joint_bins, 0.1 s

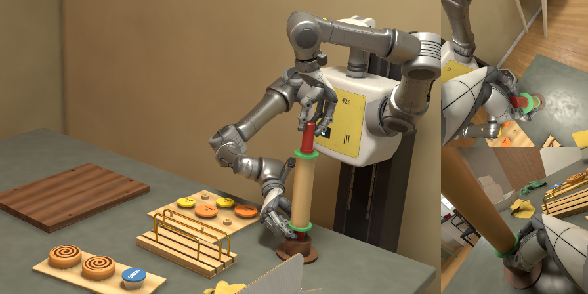R joints 66 6 -52 71 -136 35 -93, 621 338 63, -14 87 -47, 99 14 -3, 13, tips 15 28 134, 17 66 136, 7 49 68, -11 47 60. L joints 126 64 -103 77 134 -114 -150, 616 342 350, 34 -4 -94, 93 -12 34, 27, tips 15 -27 135, 25 -70 135, 7 -71 135, -11 -64 132. Torso joints 517. Base. Camera 1722 1375 822, -59 -73 -34, -79 61 5

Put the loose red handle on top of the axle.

128 128 128 128 128 128 128 0 128 128 128 128 128 128 128 128 128 128 128 128 129 127 124 122 137 133 162 87 127 131 128 128 124 128 128 125 128 128 124 128 128 128 128 128
